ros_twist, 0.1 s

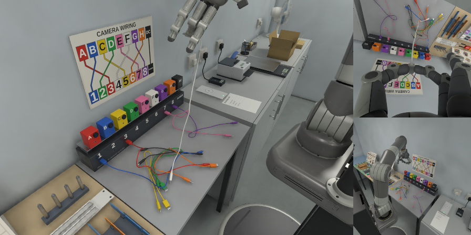R 470 238 1377, 31 23 -92, -45 89 8, 9, tips 0 -18 159, 30 95 177, 0 14 161, -30 95 176. Base. Camera 1 725 1558, 59 -54 -60, -67 -75 1

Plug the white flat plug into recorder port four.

twist: {linear: {x: 0.028, y: 0.008, z: 0.143}, angular: {x: -0.05, y: 0.05, z: -0.21}}
gripper: {position: 0.000}
thumb: {thumb_x: 0.000, thumb_y: 0.000, thumb_z: 0.000}
index: {index_x: 0.000, index_y: 0.000, index_z: 0.000}
middle: {middle_x: 0.000, middle_y: 0.000, middle_z: 0.000}
ring: {ring_x: 0.000, ring_y: 0.000, ring_z: 0.000}
cmd_vel: {linear: {x: 0.000, y: 0.000}, angular: {z: 0.00}}
